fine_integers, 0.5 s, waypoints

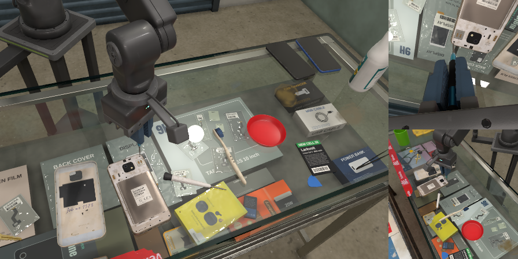R 431 -262 94, 1 0 -100, -23 -97 -1, 10. Camera 609 -551 537, -16 60 -79, 92 38 10
43053,-26194,9356,-31157,3555,-98,999

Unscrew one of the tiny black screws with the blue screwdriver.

43065,-26215,8833,-31180,3582,-84,106
